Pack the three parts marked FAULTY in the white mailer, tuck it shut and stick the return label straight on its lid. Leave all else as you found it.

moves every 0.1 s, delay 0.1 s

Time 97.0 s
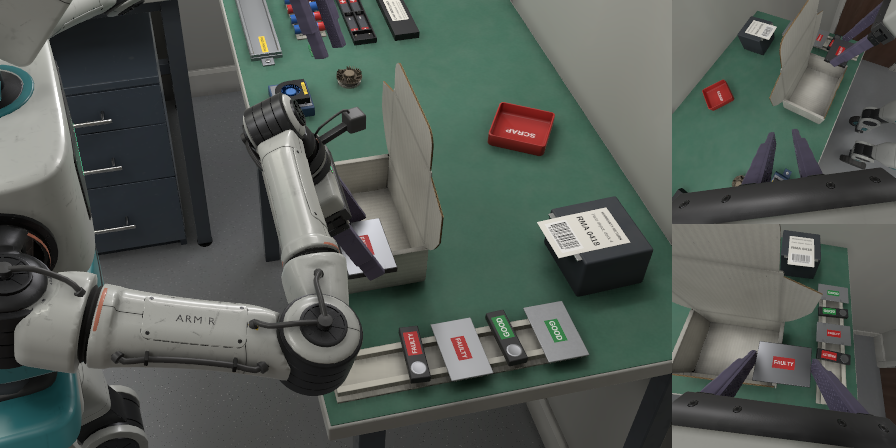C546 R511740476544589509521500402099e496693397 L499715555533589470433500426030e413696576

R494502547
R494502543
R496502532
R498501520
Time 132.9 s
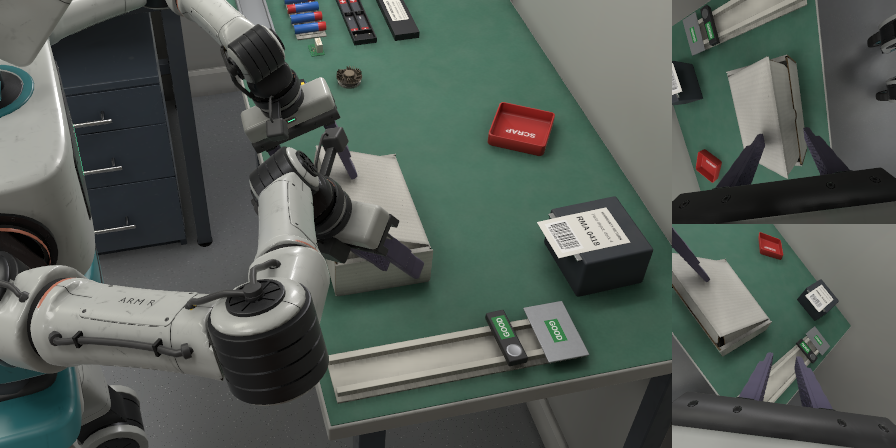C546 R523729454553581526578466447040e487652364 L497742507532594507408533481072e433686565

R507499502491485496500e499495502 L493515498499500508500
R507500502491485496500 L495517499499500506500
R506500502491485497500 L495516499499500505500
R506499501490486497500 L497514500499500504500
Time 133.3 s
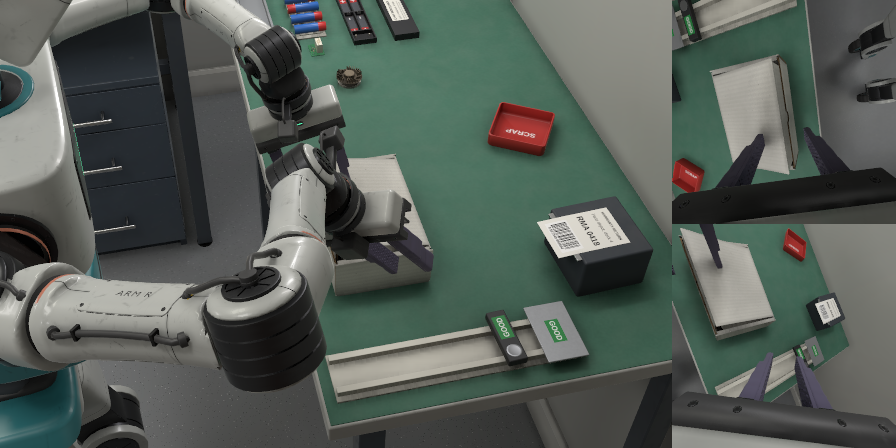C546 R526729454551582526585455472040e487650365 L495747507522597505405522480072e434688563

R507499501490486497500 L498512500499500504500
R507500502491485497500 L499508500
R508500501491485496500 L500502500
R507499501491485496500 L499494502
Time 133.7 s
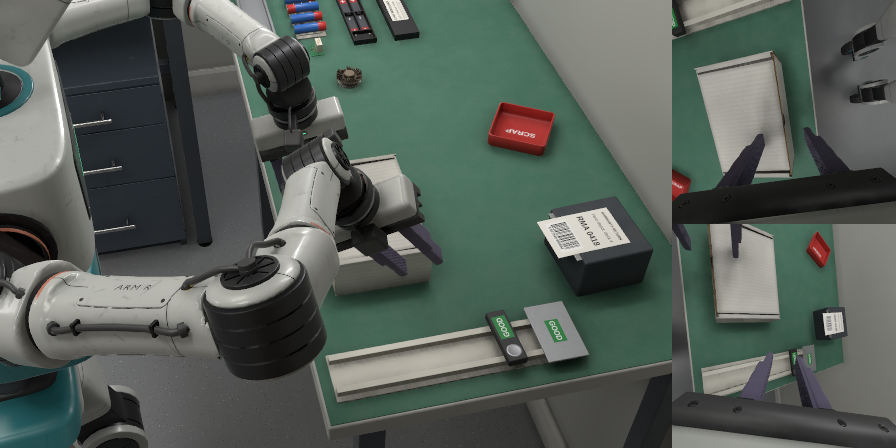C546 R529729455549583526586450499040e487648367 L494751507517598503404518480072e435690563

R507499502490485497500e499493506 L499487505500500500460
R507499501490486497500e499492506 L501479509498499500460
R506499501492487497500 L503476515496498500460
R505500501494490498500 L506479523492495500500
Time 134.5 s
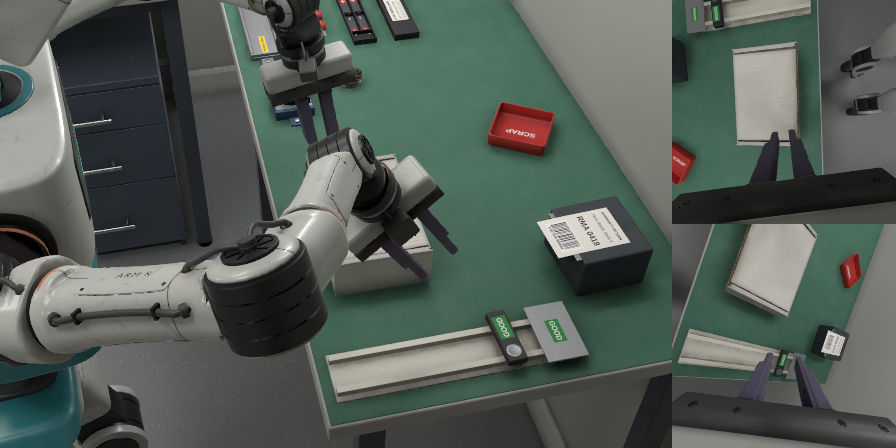C546 R534728456547585524576447538040e487646370 L498738520517598489406513467008e426686571

L511487530488491500500
L511488530488491500500
L510490528489492500500
L508492521492494500500
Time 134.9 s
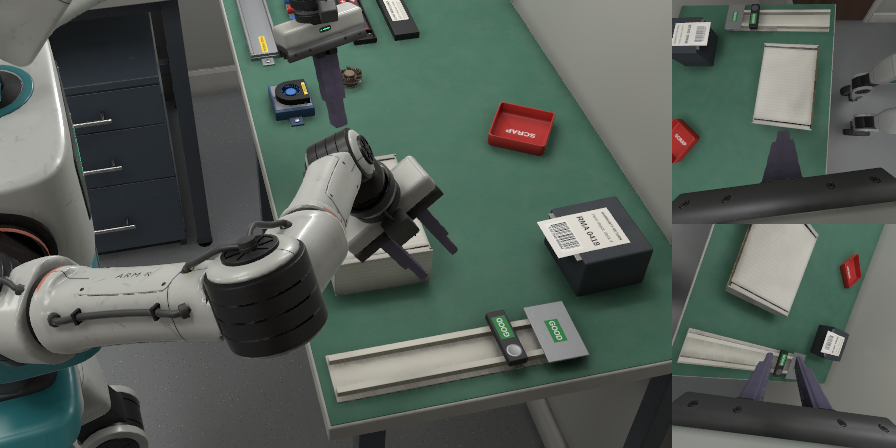C546 R534728456547585524576447538040e487646370 L503733534519594472412504453000e419686575

L505494513495496499500
hold
L501500502
L501500500500500500500
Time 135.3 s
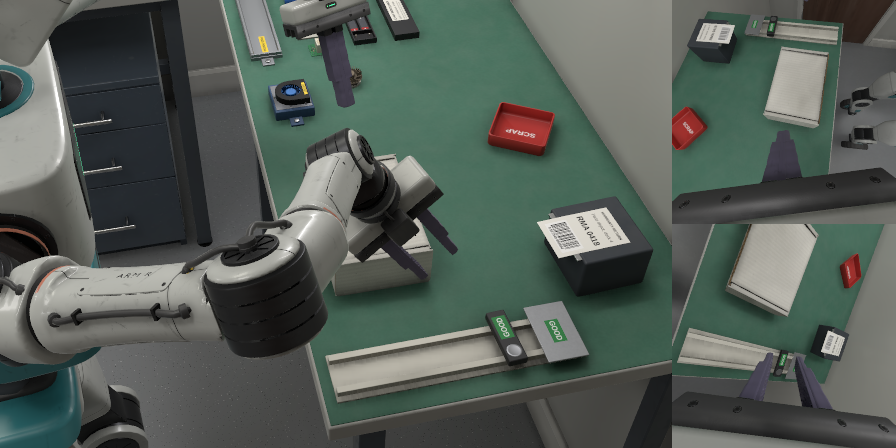C546 R534728456547585524576447538040e487646370 L505730540522591465415500448000e418686575

hold
R502500501500501500509
R508502506501502499500
R517504513501502497500
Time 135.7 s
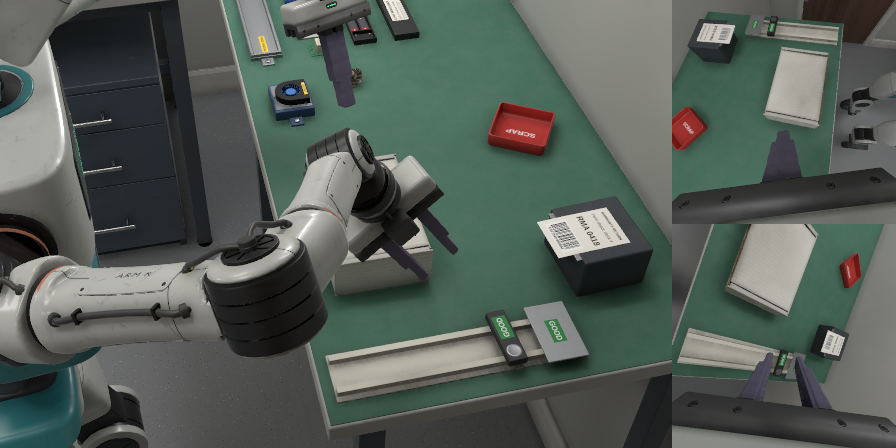C546 R534728456547585524576447538040e487646371 L505730540521591465415500448000e418686575

R528505521502504494500
R536506526503506493500
R538507528503506492500e510511537
R538507529503506492500e508512538
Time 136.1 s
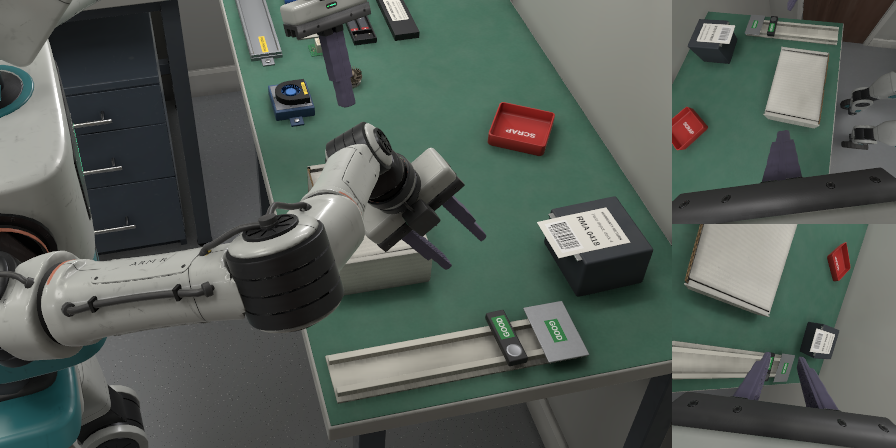C546 R546730464555581523574441531049e491649381 L505730540522591465415500448000e418686575

R538507528503506492500e507516537
R538507527504506492500e505518536
R534510523504504490500
R530513518503503489500
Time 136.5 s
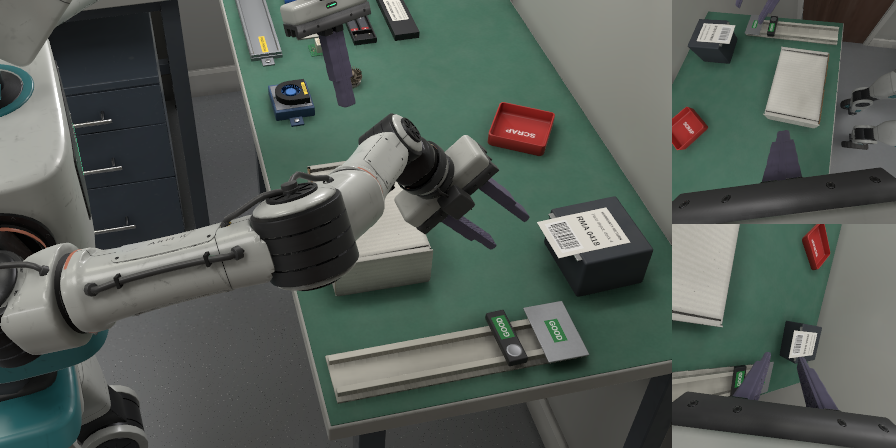C546 R563734477565573520570431522049e494656398 L505730540522591465415500448000e418686575

R526515511503502489500
R521516507504501489500
R513513504503499491500
R508508502502499495500
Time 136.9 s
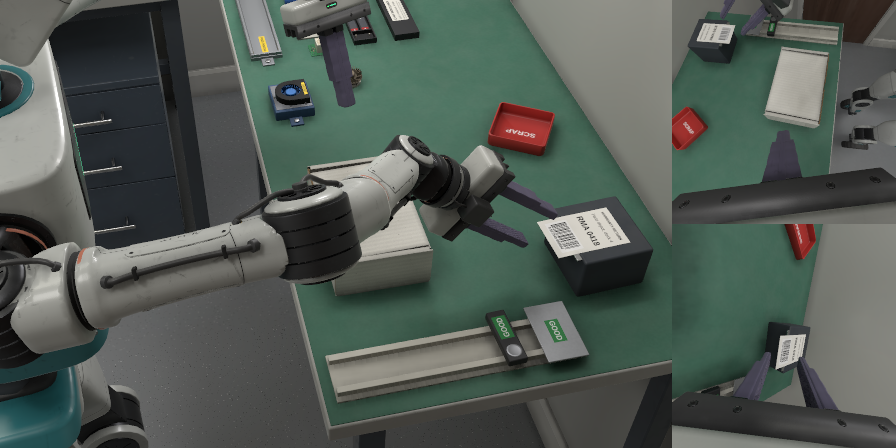C546 R574740483577560521558420516049e495666407 L505730540522591465415500448000e418686575

R504503501501500497500
R501502501500500499500
hold
hold
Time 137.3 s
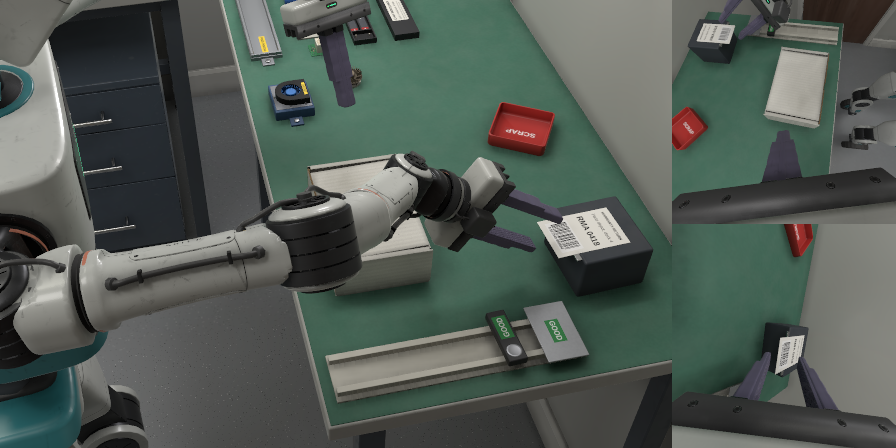C546 R576743483580556523554417515049e496669407 L505730540522591465415500448000e418686575

R503501501
R508502502
R513504503
R515505504
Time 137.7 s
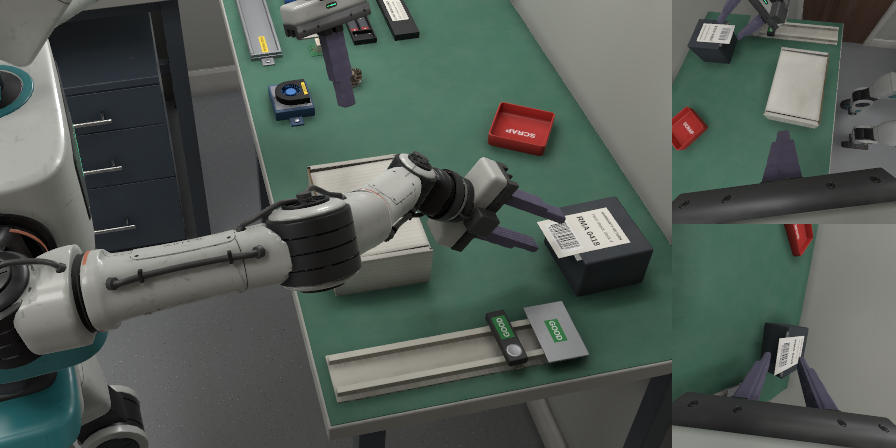C546 R578743484580556523554417515049e496670408 L505730540522591465415500448000e418686575

R510504503
hold
hold
R500499499500501500460
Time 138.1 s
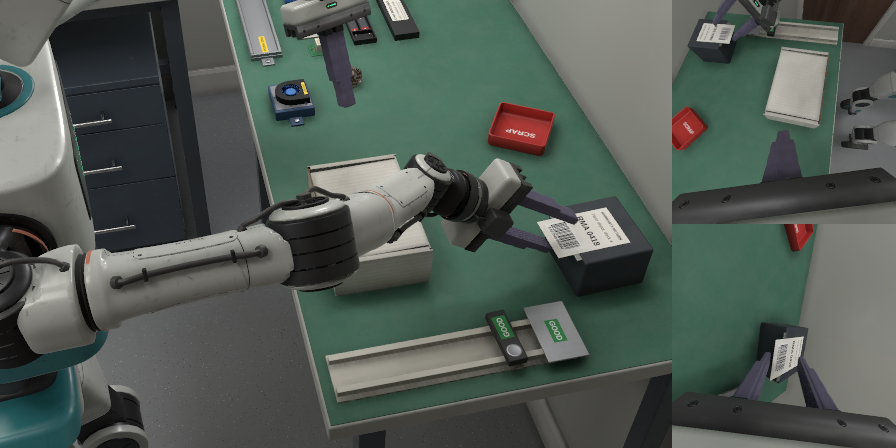C546 R582745485580556523554417515049e495673411 L505730540522591465415500448000e418686575

R500499500500501500460
R500500501500500500460
hold
R500500500500500500467
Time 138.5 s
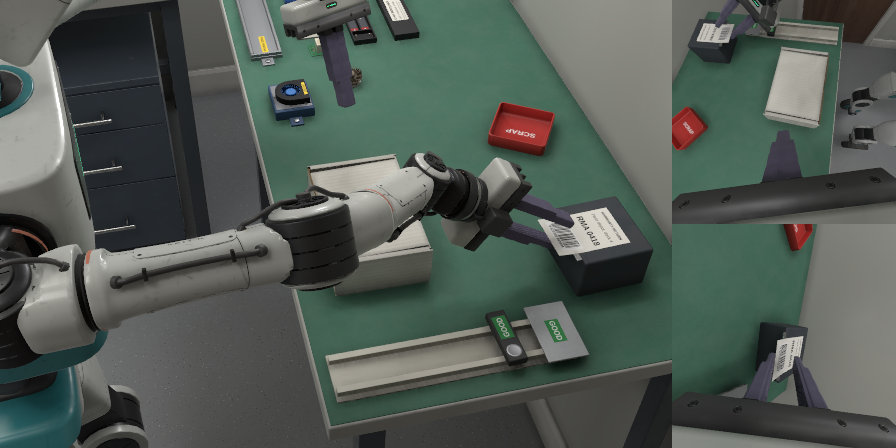C546 R582745485580556522554417515022e495673411 L505730540522591465415500448000e418686575

hold
R500500500
hold
hold
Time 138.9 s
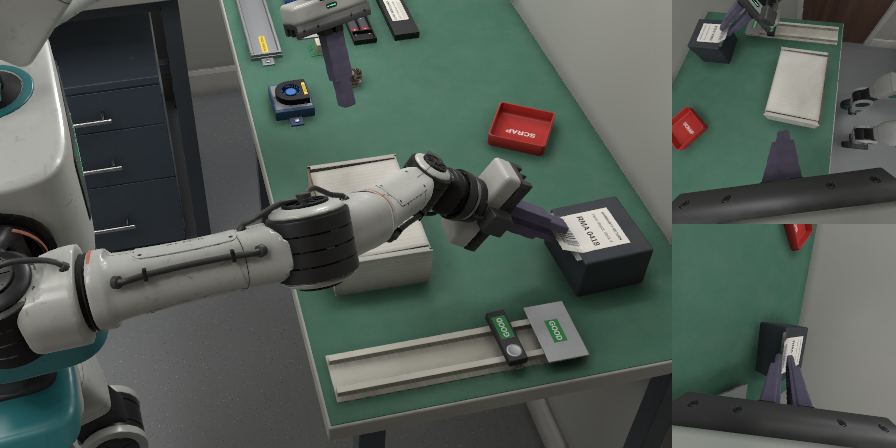C546 R582744485580556522554417515002e495673411 L505730540522591465415500448000e418686575

hold
hold
hold
R498495499
R496487499
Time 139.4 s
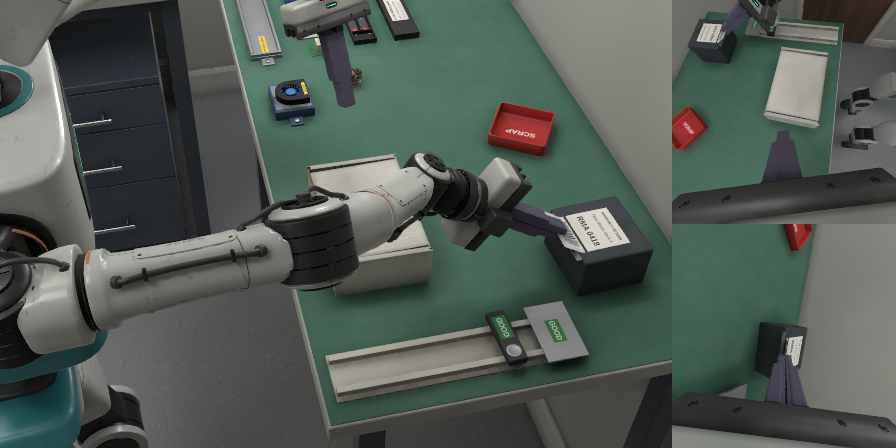C546 R582744485580556522554417515000e495673411 L505730540522591465415500448000e418686575

R493477499
R491471499500500499500
R483473502501500498500e498476492
R472478505501500497500
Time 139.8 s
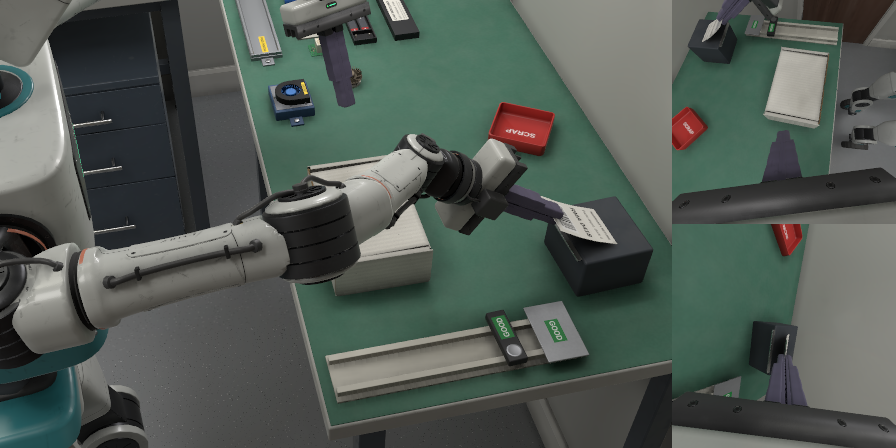C546 R579734485580555522553417515000e495667408 L505730540522591465415500448000e418686575

R463482508501500496500
R457488510501501495500
R455494511501501496500
R454499512501501496500
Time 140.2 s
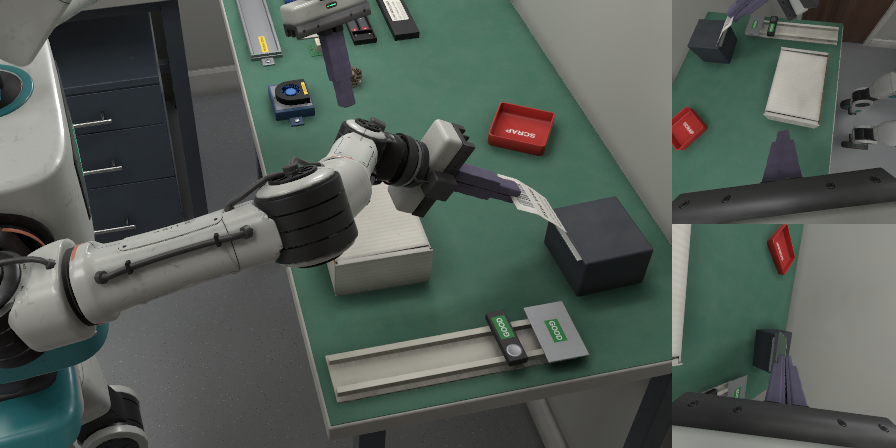C546 R561727488584549523548413513000e494659407 L505730540521591465415500448000e418686575

R453502511501502497500e494496520
R452503511500502497500
R453502511500502497500
R453502511501502497500
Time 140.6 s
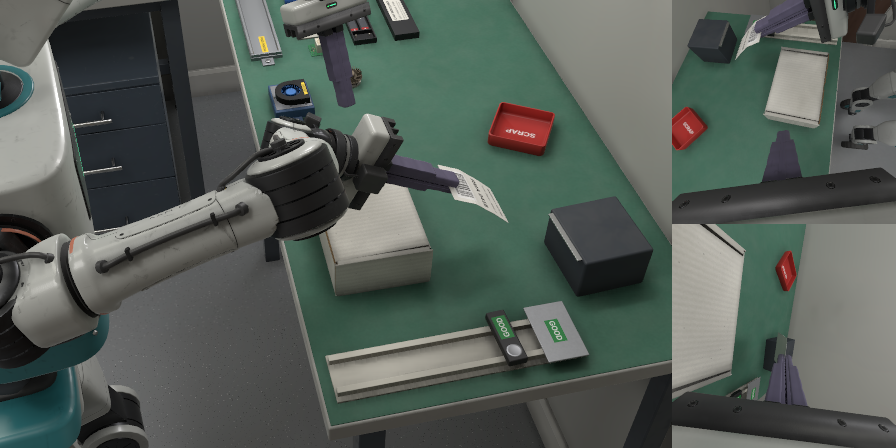C546 R540728493587545522543411511000e492657414 L505730540521591465415500448000e418686575

R453503511501501497500
R453503511500501497500
R455502511500502497500
R458502510501502497500
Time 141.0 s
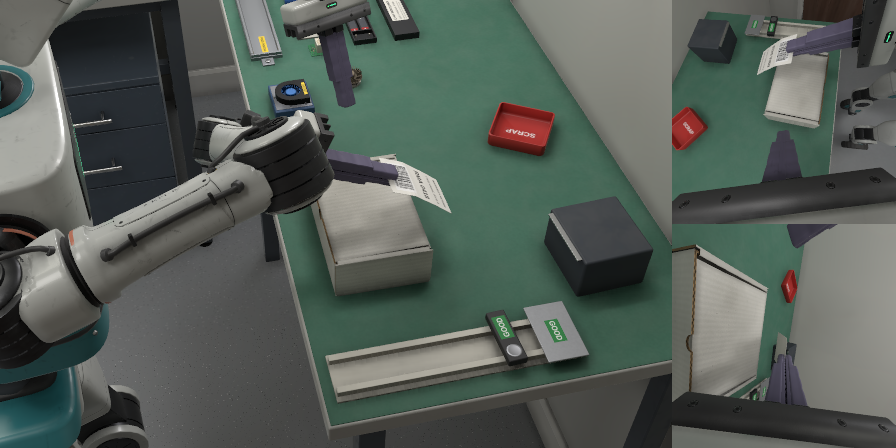C546 R519729498589540521539408509000e488660426 L505730540521591465415500448000e418686575

R469502507
R481501504500501499500
R492501502
R498500501
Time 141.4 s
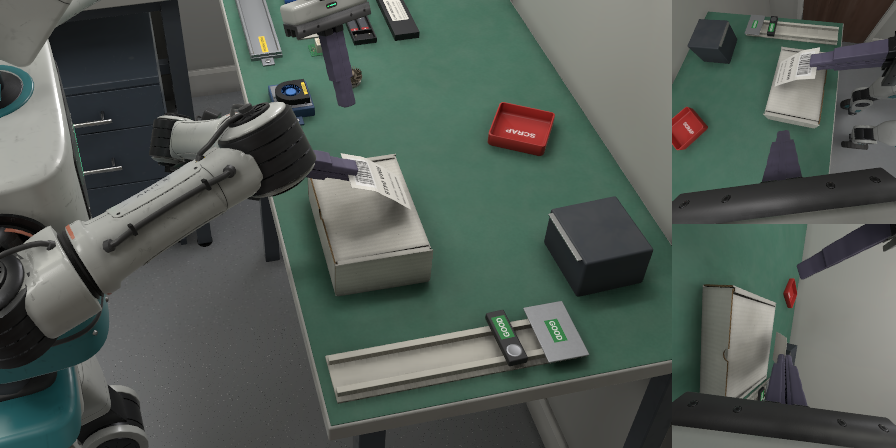C546 R507729501591538519537407508000e483663436 L505730540522591465415500448000e418686575

hold
hold
R500504500
R500509500500499500500 L501501499
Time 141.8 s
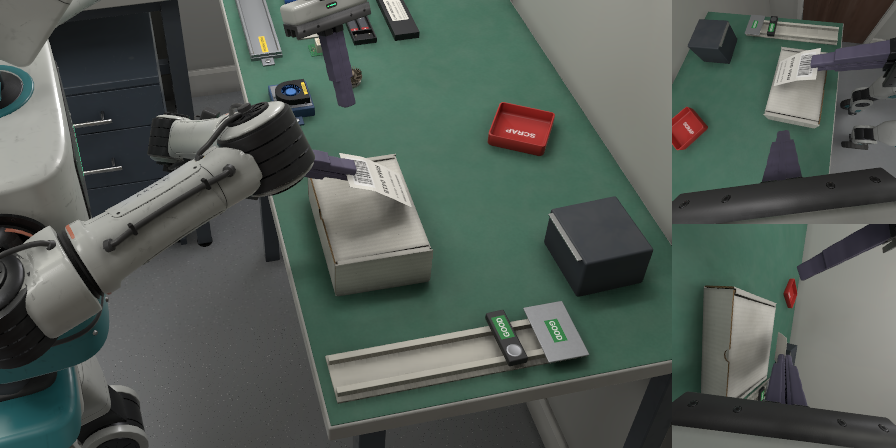C546 R507729501591538519537407508000e482663437 L505730540522591465415500448000e418686575

R499514500 L505503492
R498516500 L510506483
R496517500499500503500 L516510472
R494516499499500506500 L521513465500499500500
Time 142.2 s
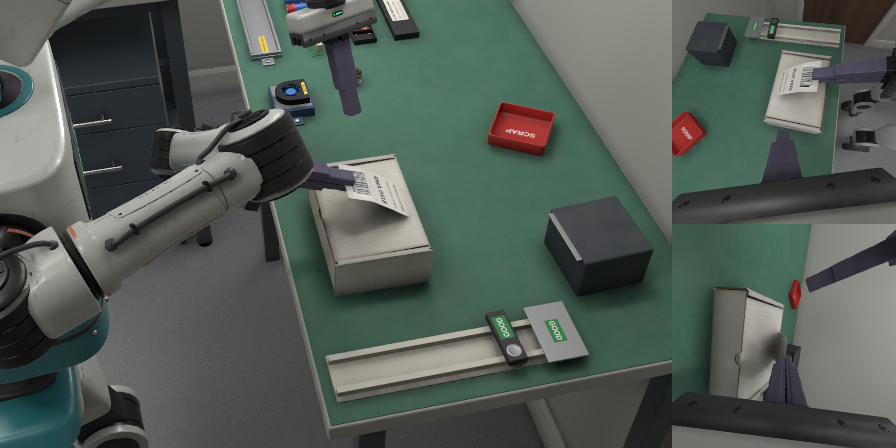C546 R506736501590538520538408508000e482667438 L508732535522591465415500448000e421687574

R494515498499500507500 L523513462
R494514498498500507500 L522513461
R495511499499500506500 L520514461
R497508500500500504500 L517515461500499500500
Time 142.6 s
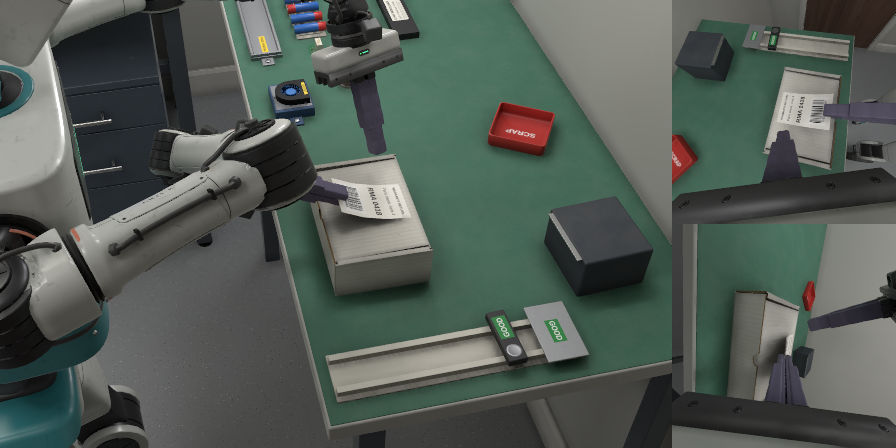C546 R503742500586548519547412510000e483669437 L518738518521591465415500447000e432689566

L513516463
L509517468
L504516481
R500500500499500500514 L502514493
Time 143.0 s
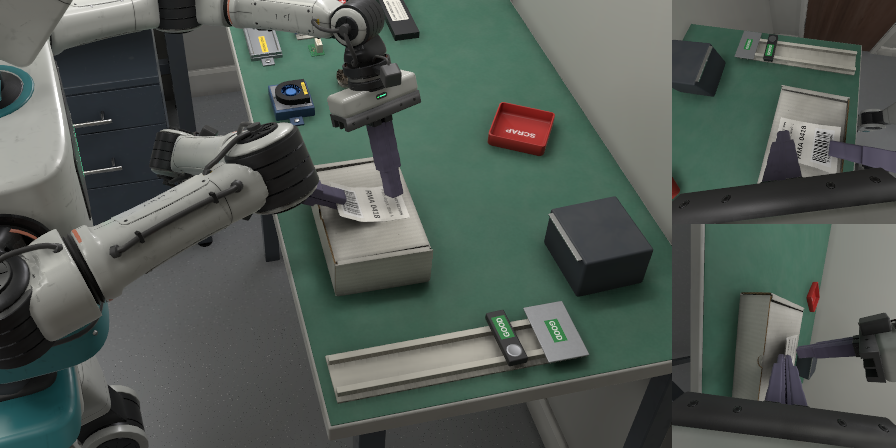C546 R503744500585550519549413510000e484670437 L523745503521591466416500447000e440692557

L500508499
hold
hold
hold
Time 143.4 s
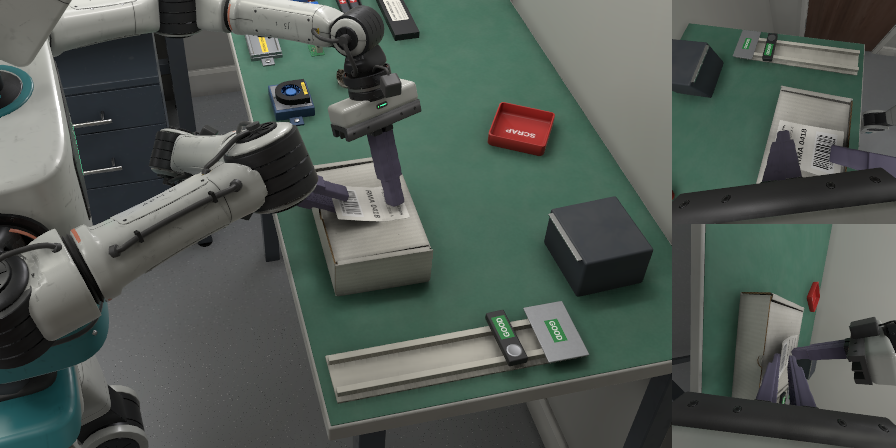C546 R503744500585550518549413511014e483670437 L523747502522591466416500446000e440694556

hold
R495499497500500503500
R490497494499500506500 L499503500
R489493486498500508500 L497496499
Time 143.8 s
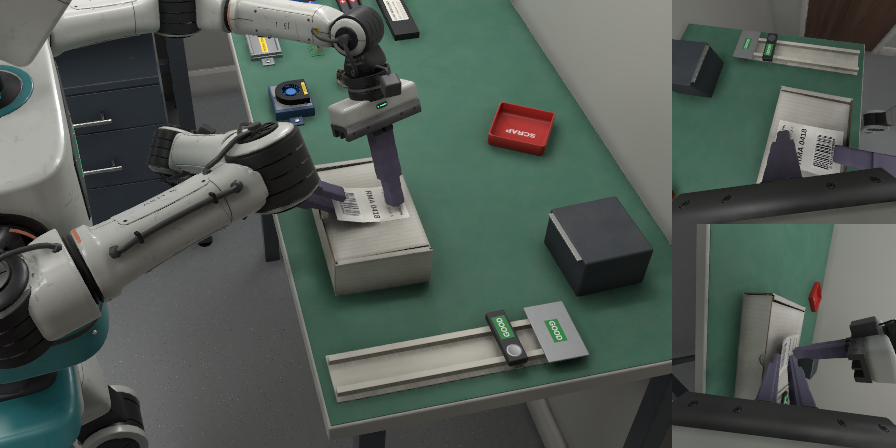C546 R501743500583553518551415511014e484670436 L523747502522591465416500446000e440694556

R492490478498500509500 L492490498
R502487467498500508500 L483489496
R513484459499500506526e517477453 L476496495
R523484458499500505500 L481508496
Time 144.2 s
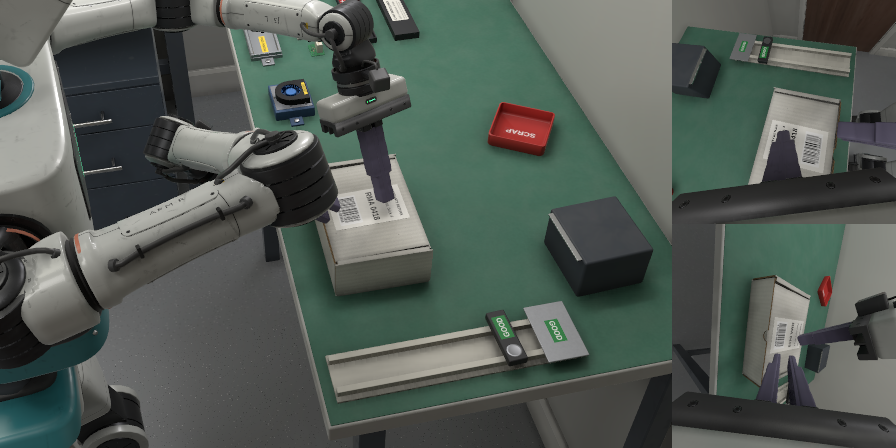C546 R500738488576563517561422513014e489664425 L518744501522591466416500446000e438693559

R529485460498500504500 L491515498
R532487462499501504500 L498511500
R534487464499501504500 L499503500
R534487465499500504500 L496495499
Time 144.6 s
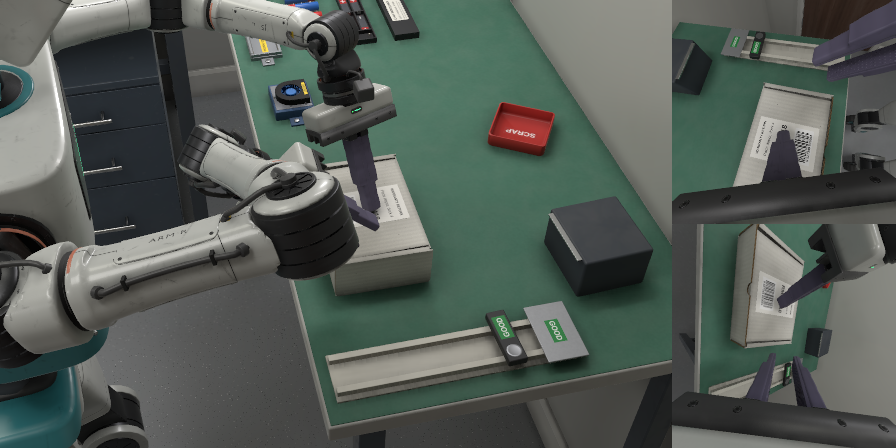C546 R513731470572568516566427514040e494656400 L514748500522591465416500446000e435695561

R532487468499500504500 L492489498
R523490476499500503500e493493466 L484489497
R514494486 L476497495
R506497494 L481508497
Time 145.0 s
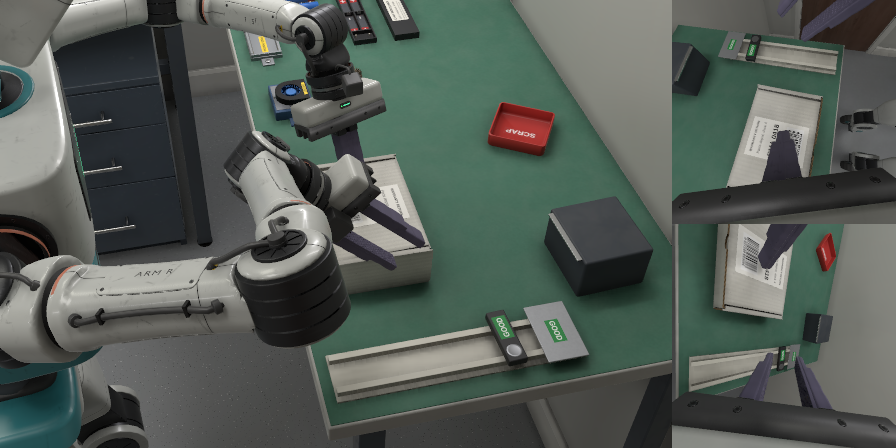C546 R525727458568572516570430515040e492653379 L509744499522591466416500446000e433694563

L491515498
L497511499
hold
hold
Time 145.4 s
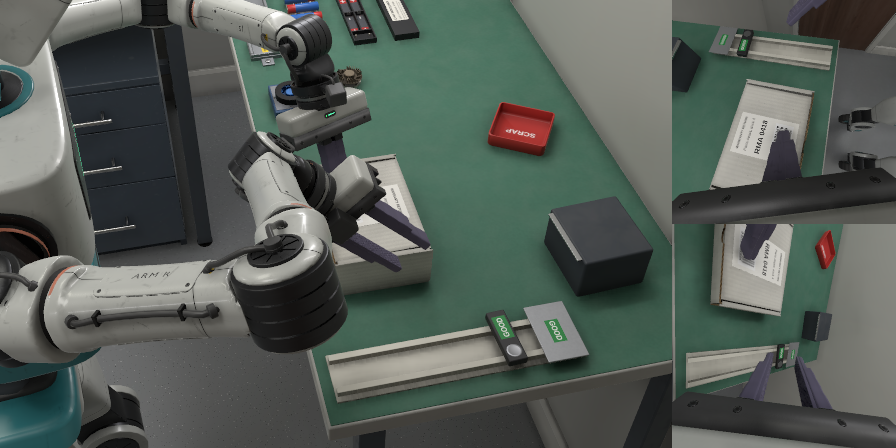C546 R526726457568572516570430515040e491652377 L505748498522591465416500446000e429696566

L500495502
R501500500 L500487505500500501540
L500478513500500500500
L497473521
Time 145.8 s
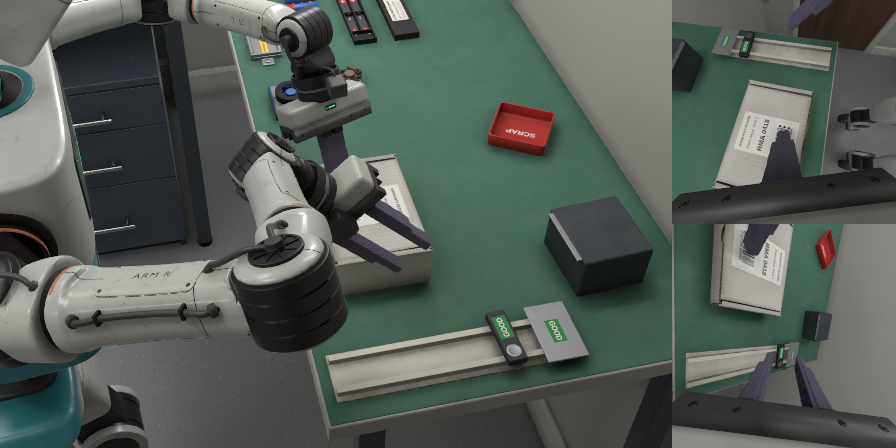C546 R526726457568572515570430515040e491652377 L505744500522591465416500446000e429695566

L495474531
L493477539
L492478542e481485515
L492478542
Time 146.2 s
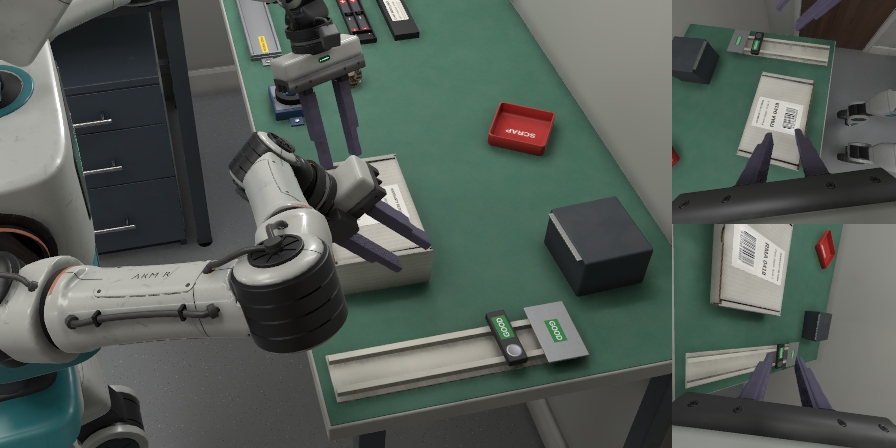C546 R526726457568572515570430515040e491652377 L502733515522591465416500446040e424690571

L493480541
L493482537
L495486528
L497491518
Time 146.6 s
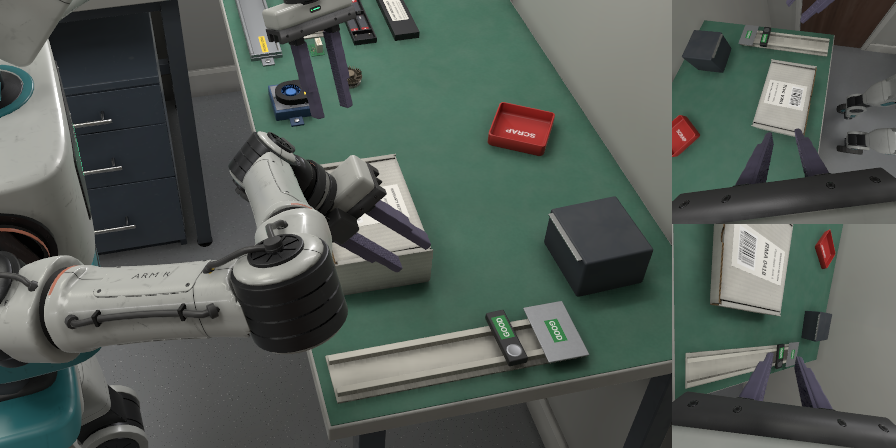C546 R526726457568572515570430515040e491652377 L499725532522591465416500446040e416685577

L499496508
hold
L500500500
hold
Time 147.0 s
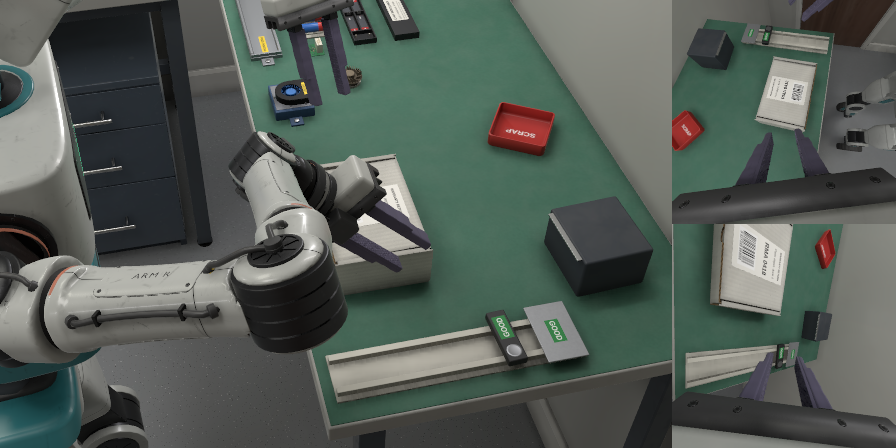C546 R526726457568572515570430515040e491652377 L499723535522591465416500446040e414684577

hold
hold
hold
hold
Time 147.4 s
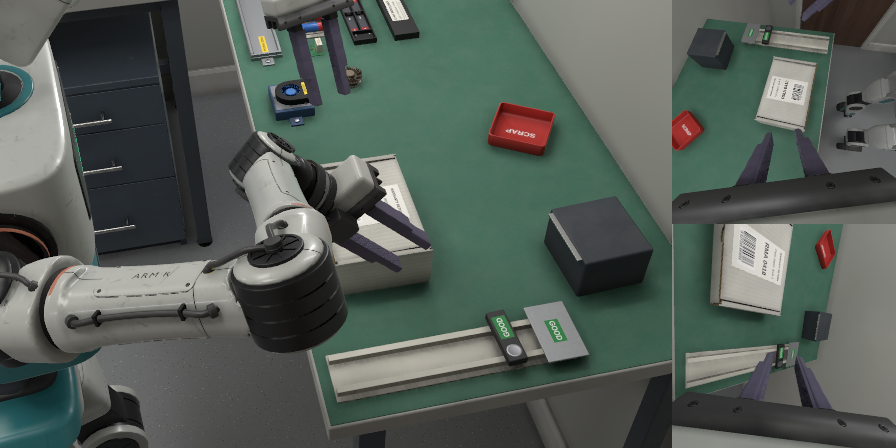C546 R526726457568572515570430515040e491652377 L499723535522591466416500446040e414683577

hold
hold
hold
hold
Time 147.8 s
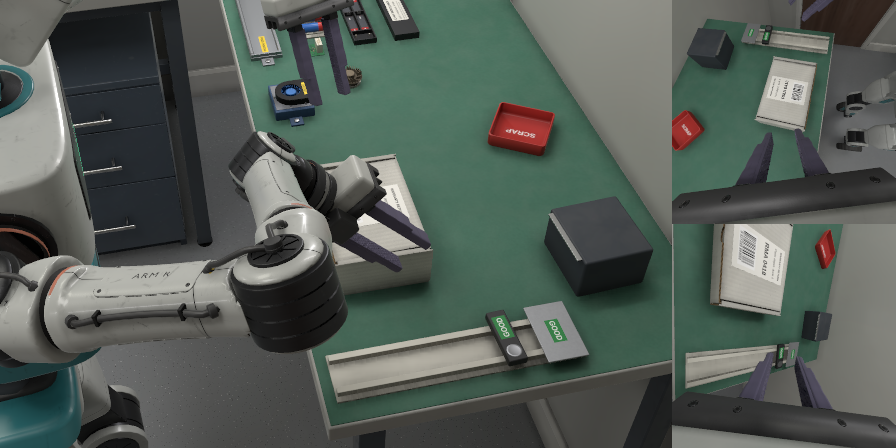C546 R526726457568572515570430515040e491652377 L499723535522591466416500446040e414683577

done
